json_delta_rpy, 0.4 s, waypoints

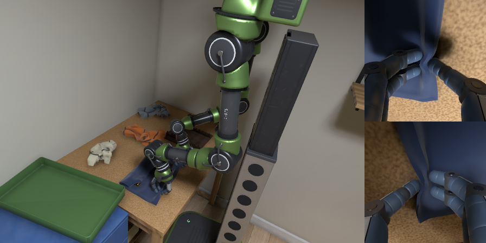R 253 -43 19, 8 -1 -100, 99 -14 8, 12, tips 0 -15 146, 12 14 147, -12 14 147. L 263 184 18, 8 -1 -100, -99 14 -8, 8, tips 0 12 146, 12 -12 147, -12 -13 146. Base. Camera -36 956 939, 25 -81 -52, -92 -37 13

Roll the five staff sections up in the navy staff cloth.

{"right": {"position": {"x": 3.8, "y": -0.8, "z": -1.4}, "rotation": {"roll": -0.4, "pitch": -1.3, "yaw": -0.1}, "grip": 0.00, "thumb": {"thumb_x": 0.0, "thumb_y": 9.5, "thumb_z": -0.3}, "index": {"index_x": 0.0, "index_y": -7.3, "index_z": -0.2}, "middle": {"middle_x": 0.0, "middle_y": -7.7, "middle_z": -0.2}}, "left": {"position": {"x": 3.1, "y": 0.1, "z": -0.3}, "rotation": {"roll": -0.2, "pitch": -1.3, "yaw": 0.0}, "grip": 0.00, "thumb": {"thumb_x": 0.0, "thumb_y": -2.2, "thumb_z": -0.3}, "index": {"index_x": 0.0, "index_y": 8.0, "index_z": -0.5}, "middle": {"middle_x": 0.0, "middle_y": 5.5, "middle_z": 0.2}}, "base": {"forward": -0.1, "left": 0.0, "turn_left": 0.0}}
